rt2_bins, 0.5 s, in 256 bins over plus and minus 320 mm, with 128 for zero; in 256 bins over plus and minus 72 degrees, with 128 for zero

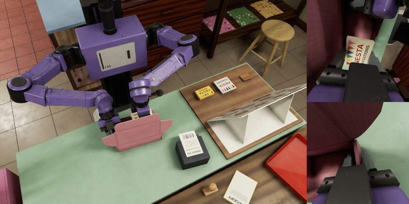R 528 -135 36, 65 3 -76, -6 -99 -9, 34. L 502 7 128, -1 0 -100, -100 6 1, 69. Base. Camera 1038 -138 1031, -54 20 -82, 36 93 -1

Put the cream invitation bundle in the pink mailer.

0 128 128 128 128 128 128 163 130 122 90 128 128 128 75 128 128 128
